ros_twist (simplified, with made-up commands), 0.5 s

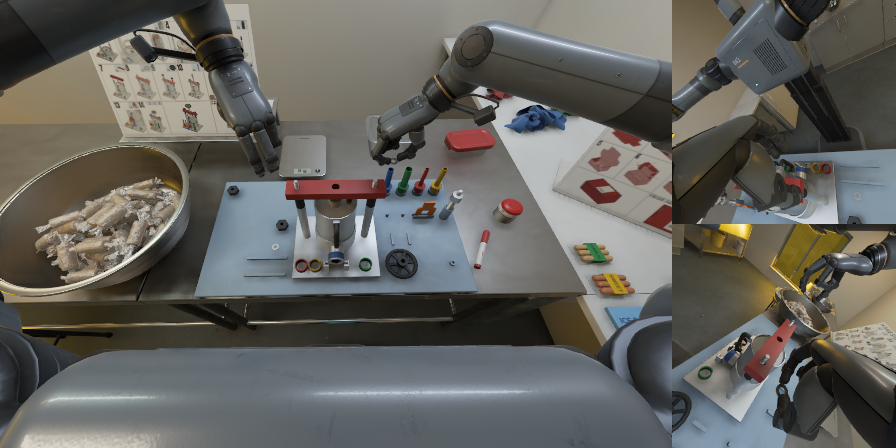R 513 -126 277, 0 0 -100, -6 100 0, 5, tips 16 29 108, 25 59 109, 6 44 65, -13 42 58. L 449 140 351, 0 -2 -100, 83 56 -1, 51, tips 16 -13 124, 27 -80 125, 6 -81 125, -13 -40 67. Base. Head 0 58. Camera 118 -1 656, 52 0 -85, -1 -100 0

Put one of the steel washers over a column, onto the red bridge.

right_twist: {linear: {x: -0.081, y: 0.077, z: -0.007}, angular: {x: 0.00, y: 0.00, z: 0.11}}
right_gripper: {position: 0.000}
right_thumb: {thumb_x: 0.004, thumb_y: 0.002, thumb_z: -0.001}
right_index: {index_x: 0.000, index_y: 0.000, index_z: 0.000}
right_middle: {middle_x: 0.000, middle_y: 0.000, middle_z: 0.000}
right_ring: {ring_x: 0.000, ring_y: 0.000, ring_z: 0.000}
left_twist: {linear: {x: 0.000, y: 0.000, z: 0.000}, angular: {x: 0.00, y: 0.00, z: 0.00}}
left_gripper: {position: 0.050}
left_thumb: {thumb_x: 0.000, thumb_y: 0.000, thumb_z: 0.000}
left_index: {index_x: 0.000, index_y: 0.000, index_z: 0.000}
left_middle: {middle_x: 0.000, middle_y: 0.000, middle_z: 0.000}
left_ring: {ring_x: 0.000, ring_y: 0.000, ring_z: 0.000}
cmd_vel: {linear: {x: 0.000, y: 0.000}, angular: {z: 0.000}}
head: {pan: 0.00, tilt: 0.00}
